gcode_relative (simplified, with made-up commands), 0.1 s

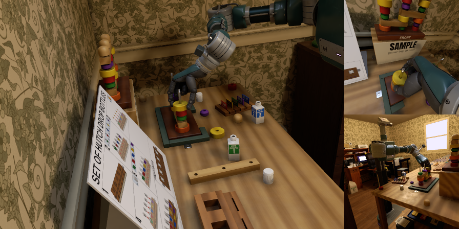R 587 -30 117, 27 31 -91, 77 -64 1, 31, tips 15 15 124, 15 77 125, 7 45 63, -10 43 56, -22 41 51. Base. Camera 712 920 572, -9 -89 -45, -98 15 -10

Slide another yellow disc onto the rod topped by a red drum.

G91 G1 X-12.9 Y-7.8 Z8.2 A-0.2 B-0.1 C2.7 S36.0
M100 (thumb) 0.0 -2.8 0.0
M100 (index) 0.0 3.7 0.0
M100 (middle) 0.0 0.3 1.2
M100 (ring) 0.1 -1.2 2.1
